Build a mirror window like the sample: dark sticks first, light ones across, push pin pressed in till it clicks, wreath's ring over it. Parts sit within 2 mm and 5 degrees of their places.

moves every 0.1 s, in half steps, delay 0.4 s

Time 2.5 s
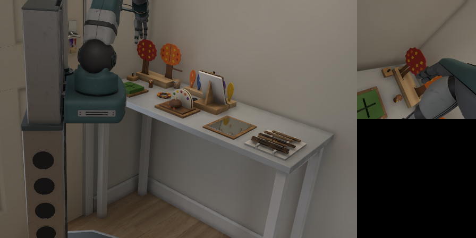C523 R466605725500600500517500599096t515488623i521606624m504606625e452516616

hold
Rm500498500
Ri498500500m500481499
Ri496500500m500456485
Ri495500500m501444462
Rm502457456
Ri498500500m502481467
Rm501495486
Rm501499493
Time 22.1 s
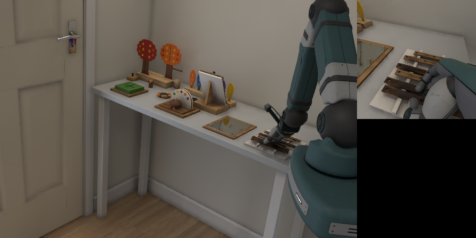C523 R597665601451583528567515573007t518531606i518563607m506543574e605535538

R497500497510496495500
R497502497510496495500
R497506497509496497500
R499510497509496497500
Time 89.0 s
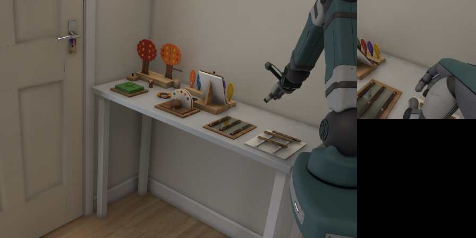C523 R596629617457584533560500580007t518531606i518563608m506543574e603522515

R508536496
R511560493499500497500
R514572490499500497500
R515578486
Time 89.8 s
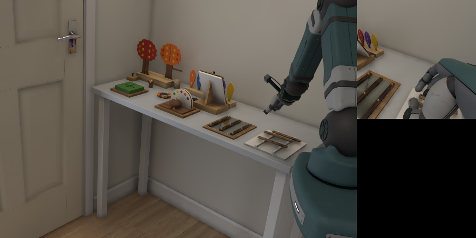C523 R598643615458585532560500580007t518531606i518563608m506543574e604529522

R503508497498500499500
hold
hold
hold
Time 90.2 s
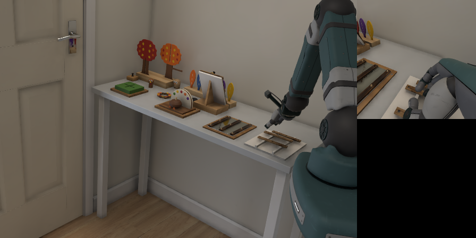C523 R600654612459585532561500580007t518531606i518563608m506543574e605534527

hold
R495514496
R492530493
R490544492502500501500
R492546493
R495544496
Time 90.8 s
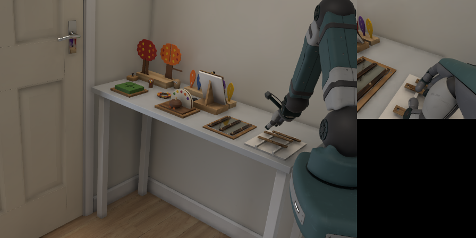C523 R601654612459586531561500580007t518531606i518563608m506543574e605535527

R499536497500500500500
R499522497
R500510500
R500502500
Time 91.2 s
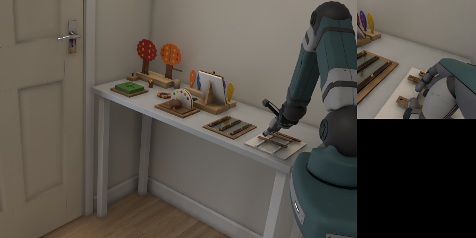C523 R599662611458585532560500580007t518531606i518563608m506543574e604541532

hold
Rt500505500i501495500
hold
Ri501495500
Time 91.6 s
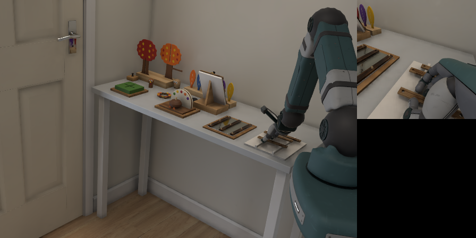C523 R598666611458585532560500580007t518531606i518563608m506543574e604543533

Ri500495500
Rt500499499i500498499
Rt500501498i500497497m500500497
hold
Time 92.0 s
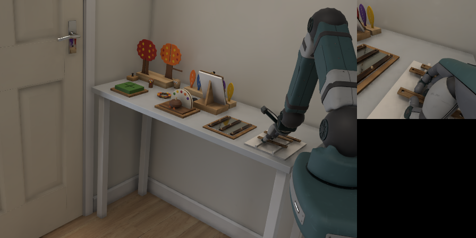C523 R599666611458585532560500580002t518534607i518559609m506543574e604543533

R500498500t500504498i500496498m500500497
R500496500m500500497
Ri501496499m500500497
Rm500500497
hold
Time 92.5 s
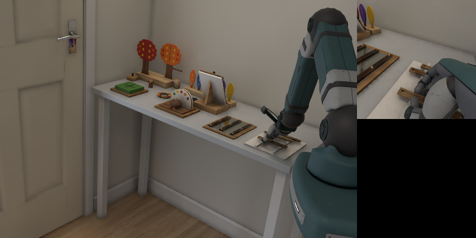C523 R599666611458585532560500580002t518533606i518558607m506543572e604543533

Rm500500497
R500496500
R500480500
R501462504m500501498
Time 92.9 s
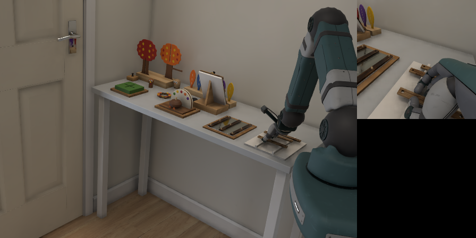C523 R599666611458585532560500580002t518534606i519558608m507543568e604543533

R508452528
R515456556
R523474583501502498500
R528492600
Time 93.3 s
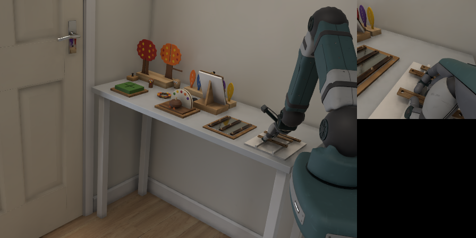C523 R599662611458585532560500580002t518534606i519558608m507543565e604540531

R530502607501502496500
R532504607
R531504603
R529504596501502498500
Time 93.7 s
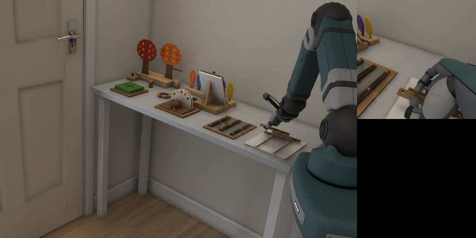C523 R603656626459586532561499579002t518534606i519558608m507544564e606543533

R523504577501500498500
R517502556
R511500531503500499500
hold
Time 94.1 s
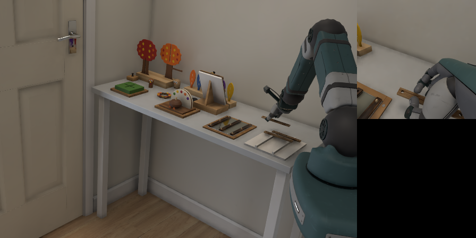C523 R608657645461586532562499579002t518534606i519558608m507544564e608556539

hold
hold
hold
B501500500
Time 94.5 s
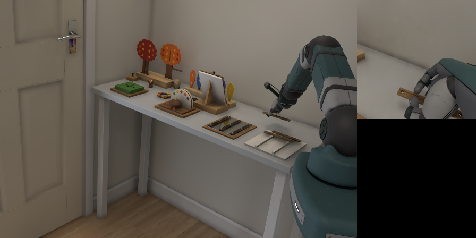C523 R611657655462587532562498579002t518534606i519558608m507544564e609564542

B508500499
B522500498
B538500496
B550500496
